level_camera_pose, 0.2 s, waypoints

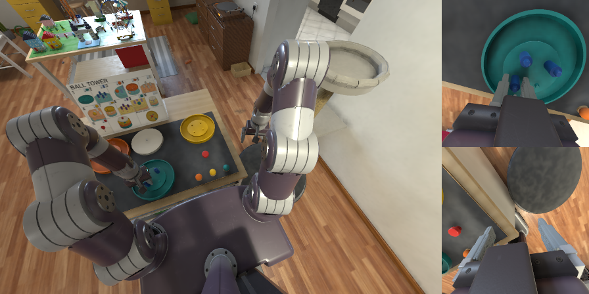R 159 648 419, 0 100 0, 100 0 -7, 94. L -357 741 230, 0 100 0, 87 0 48, 29. Base. Camera 1570, 0 86 51, 100 0 0
R540662355500600500600500493094 L411685308500600500587500548029 B500500500

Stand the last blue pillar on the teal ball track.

L408676307500600500586500552029
